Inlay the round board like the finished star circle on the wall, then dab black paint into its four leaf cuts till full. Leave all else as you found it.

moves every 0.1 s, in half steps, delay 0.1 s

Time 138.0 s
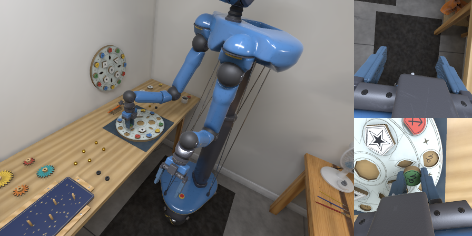C537 R450704479500600501453501412029e518655523 L514674355472585456416500555094e571662438

R489520462498492500500
R494514482
R498508494
hold
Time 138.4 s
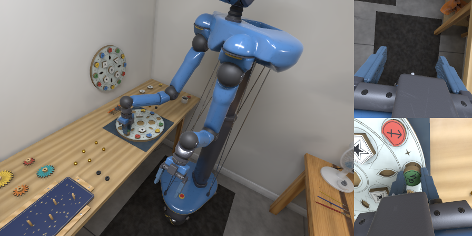C537 R448708471500600500457500410029e513652517 L514674355472585456416500555094e571662438

hold
R500508500500506500500
R498512500500510500500
R498514500500508500500
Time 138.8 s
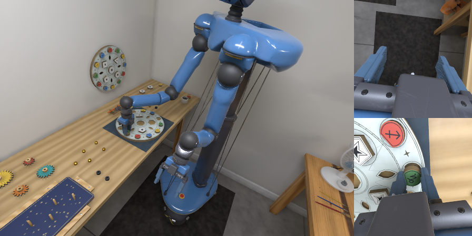C537 R448709471500600500454500411029e513652517 L514674355472585456416500555094e571662438

R498514500
R500516500
R500514500
R500510500
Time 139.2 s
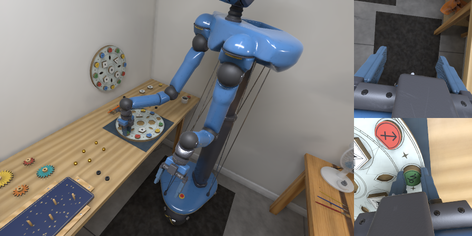C537 R447711471500600500452500412029e513651517 L514674355472585456416500555094e571662438

R500508500
R500506500
hold
hold
R500502500500500500517
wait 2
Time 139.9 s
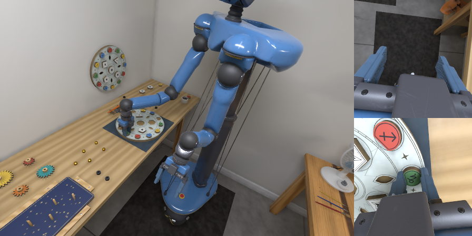C537 R447712471500600500452500412029e513651517 L514674355472585456416500555094e571662438

hold
hold
hold
R500496500
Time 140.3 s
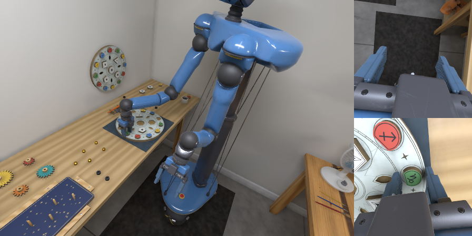C537 R447712471500600500452500412046e513651517 L514674355472585456416500555094e571662438

R502486502500502500500
R502474510500506500500
R500462524500512500500
R499460546500524500500
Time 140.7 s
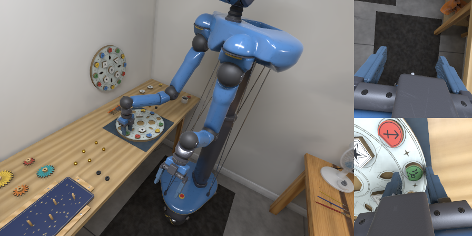C537 R448709472500600500450500413046e513652518 L514674355472585456416500555094e571662438

R503470572500538500500
R502482596500550500518
R502494616500560500500
R502502626500566500500
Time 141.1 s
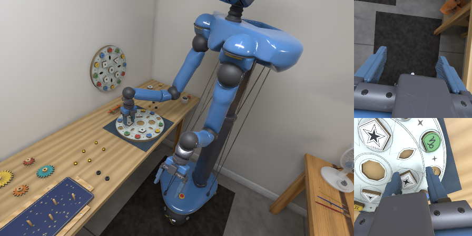C537 R448701490499600500425499434046e517655525 L514674355471585456416500555094e571662438

R504504628500568500500
R502502628502568500500
R502502628502568498500
R502504628500568498500
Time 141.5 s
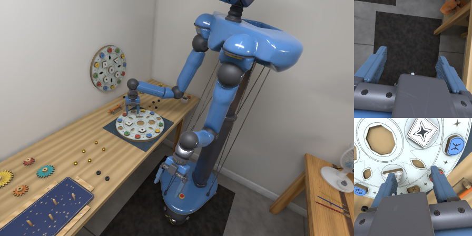C537 R448701518499600500402499480064e524659536 L514674355471585456416500555094e571662438

R502504628500568500500
R502502630502568500500
R502502630502568500500
R502502630502568500500
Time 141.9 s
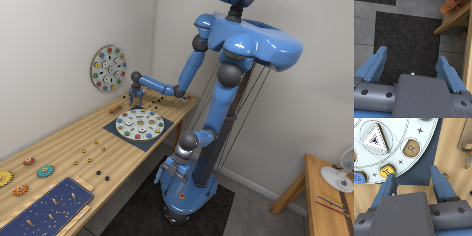C537 R449701543500600499403500526064e527660542 L514674355471585456416500555094e571662438

R500502630502568500500
R500502630502568500500
R500504630502566500500
R500504630502568500500
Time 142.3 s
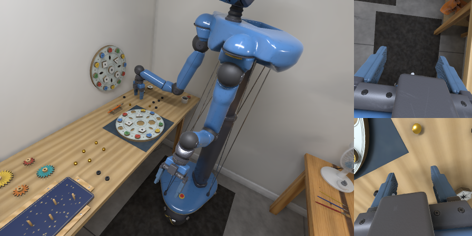C537 R450701571500600499429500570064e525659549 L514674355471585456416500555094e571662438

R500506630500568500500
R500510626500566500500
R500512622502562500500
R500514604502554500500
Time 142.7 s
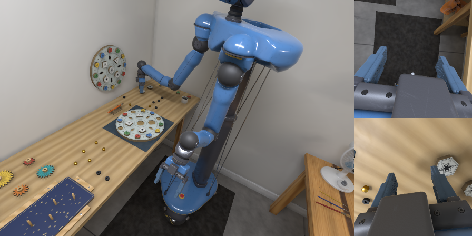C537 R451703603500600499479501598064e519656560 L514674355471585456416500555094e571662438

R501516580502542500500
R499514554502528500500
R500508528502514500500
R498506510502506500500
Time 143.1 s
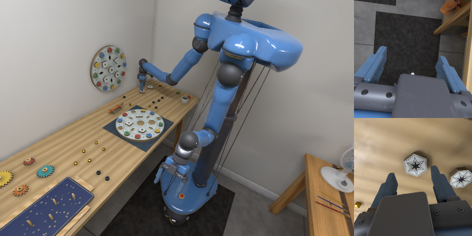C537 R451706619500600500507500600064e514651569 L514674355471585456416500555094e571662438

hold
R500502500500500500500
hold
hold
R500510500500502500500
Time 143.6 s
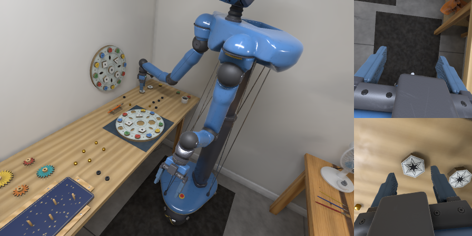C537 R451706619500600500508500600064e514651570 L514674355472585456416500555094e571662438

R500518500500504500500
R502526500500504500500
R500532502
R500534500500502500500
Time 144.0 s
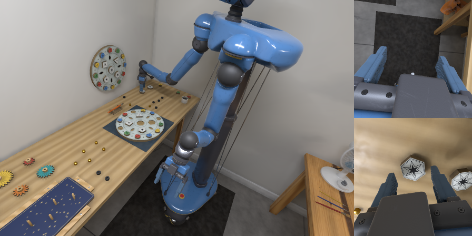C537 R451710619500600500511500599064e514651570 L514674355472585456416500555094e571662438

R500530500
R500524500
R500516500
R500508500
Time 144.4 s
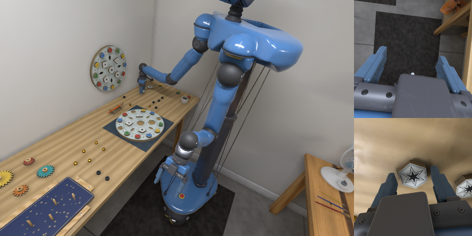C537 R451716619500600500512500599064e513651570 L514674355472585456416500555094e571662438

hold
hold
R500502500500500500470
hold
hold
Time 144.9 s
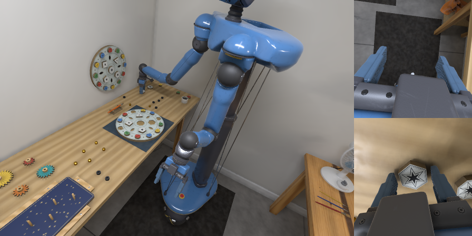C537 R451716619500600500512500599064e513651570 L514674355472585456416500555094e571662438

hold
hold
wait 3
R500490500
R502476496
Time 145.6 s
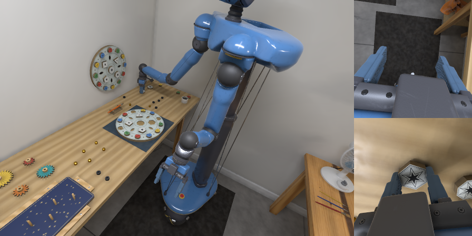C537 R451716619500600500512500599047e513651570 L514674355472585456416500555094e571662438

R504462486500498500500
R511452470500496500500
R517448446500494500500
R525452422498492498500
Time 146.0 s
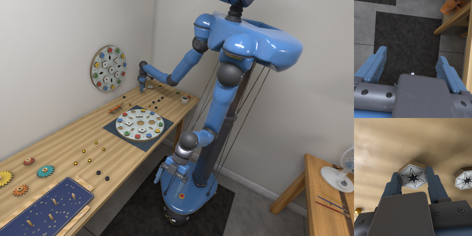C537 R452708616499600501510500599047e516653567 L514674355472585456416500555094e571662438

R532466403498490498500
R536480389500488500500
R536492383500488500500
R538500379498488500500
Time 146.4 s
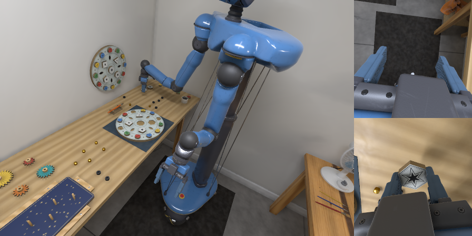C537 R458700596499600501503499600047e526658556 L514674355472585456416500555094e571662438

R538504379498488500500
R538504381498486500500
R538504381498486498500
R538504379498488498500
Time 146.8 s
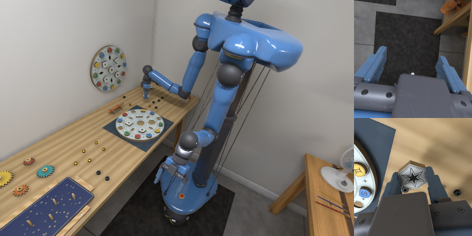C537 R466699570499600501493499600047e540662545 L514674355472585456416500555094e571662438

R538504379498488500500
R538506379498488500500
R538510379498488500500
R538516381498486500500
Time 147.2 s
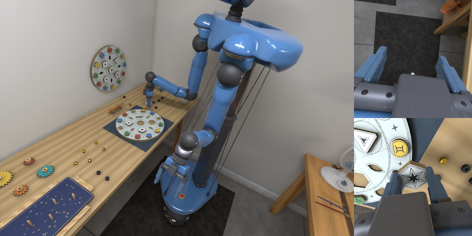C537 R474699543500600501484499599047e552662542 L514674355472585456416500555094e571662438

R536522387498488500500
R532528397498490500500
R525528416498492500500
R519528438498494500500
